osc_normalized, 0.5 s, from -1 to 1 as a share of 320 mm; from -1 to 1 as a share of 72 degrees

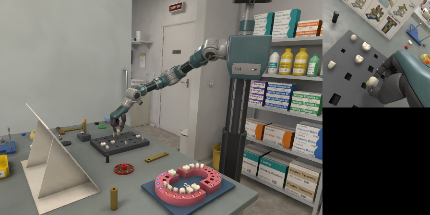R 302 -621 81, 0 0 -100, 86 -50 0, 6, tips 15 32 124, 15 63 126, 6 44 68, -10 40 61, -21 40 55. Base. Camera 1257 -6 459, -92 -34 -21, -36 93 4

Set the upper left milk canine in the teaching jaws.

[0.211, 0.375, 0.001, 0.005, -0.002, -0.149, 1.00, 0.000, 0.000, 0.000, 0.000, 0.000, 0.000, 0.000, 0.000, -0.009, 0.000, 0.003, -0.008, -0.001, 0.004, -0.008, 0.000, 0.000, 0.000]
